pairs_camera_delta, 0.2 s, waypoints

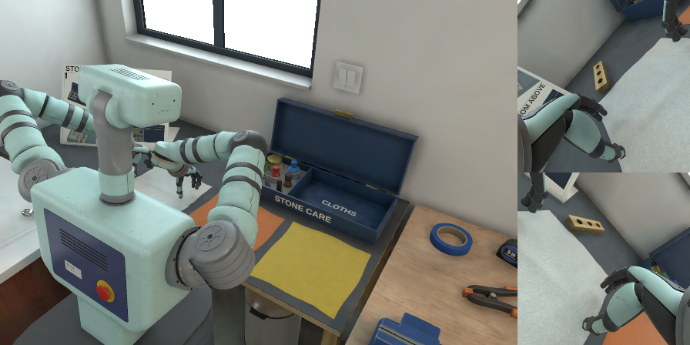R -227 56 1322, -7 85 53, 53 -42 74, 54, tips 13 6 104, 18 73 105, 3 73 105. L -393 -9 1405, -6 85 53, -53 42 -74, 55, tips 12 -6 105, 18 -73 105, 4 -73 105. Base. Camera 849, 3 -82 -57

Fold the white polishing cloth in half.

R: position x=-15 y=+20 z=-21 rotation rx=+4.2 ry=+1.3 rz=-2.5 grip=+1 thumb thumb_x=+0 thumb_y=+0 thumb_z=+0 index index_x=+0 index_y=+0 index_z=+0 middle middle_x=+0 middle_y=+1 middle_z=+0 | L: position x=-18 y=+17 z=-18 rotation rx=+4.1 ry=+1.6 rz=-2.1 grip=+1 thumb thumb_x=+0 thumb_y=+0 thumb_z=+0 index index_x=+0 index_y=+0 index_z=+0 middle middle_x=+0 middle_y=-1 middle_z=+0 | base forward=+1 left=+1 turn_left=+0.0
